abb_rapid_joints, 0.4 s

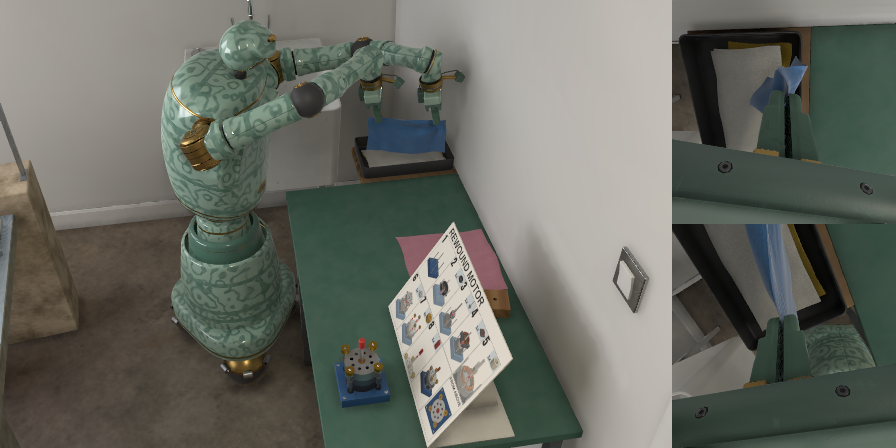R joints 131 -17 -101 63 -93 92 -141, 496 180 186, 13 13 -98, 20 -97 -10, 2. L joints 112 24 -79 64 124 -129 94, 670 216 185, 15 13 -98, 19 -98 -10, 2. Torso joints 199. Base. Camera 963 -1684 1335, -24 73 -63, 96 30 -2
T_ROB_R: MoveAbsJ [130.7,-17.1,-100.6,62.9,-93.0,91.7,-140.9], vmax, fine, tool0;
T_ROB_R: g_MoveTo 2.4;
T_ROB_L: MoveAbsJ [111.9,24.5,-79.5,63.7,124.5,-128.6,93.8], vmax, fine, tool0;
T_ROB_L: g_MoveTo 2.4;
Set_torso [198.8];
Set_base [0.0,0.0,0.0];

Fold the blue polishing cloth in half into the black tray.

T_ROB_R: MoveAbsJ [127.2,-14.3,-96.4,65.8,-91.9,85.8,-144.6], vmax, fine, tool0;
T_ROB_R: g_MoveTo 4.8;
T_ROB_L: MoveAbsJ [115.4,27.5,-86.9,66.1,129.9,-134.6,104.1], vmax, fine, tool0;
T_ROB_L: g_MoveTo 4.2;
Set_base [0.0,-0.1,0.0];
